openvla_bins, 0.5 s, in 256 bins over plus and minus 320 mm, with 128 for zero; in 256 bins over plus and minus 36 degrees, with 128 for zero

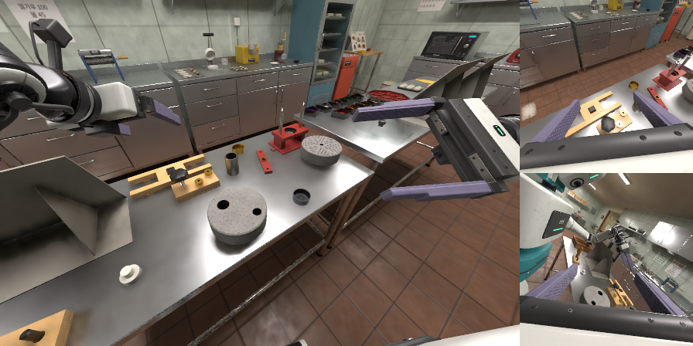R 177 -35 262, -100 8 3, -6 -90 42, 128. L -272 -119 430, 0 -8 100, 98 -19 -1, 120. Base. Head -13 41. Camera 454, 0 -76 -65

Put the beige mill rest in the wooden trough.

128 128 128 128 128 128 255 115 139 168 79 85 97 239 128 128 128 128 128
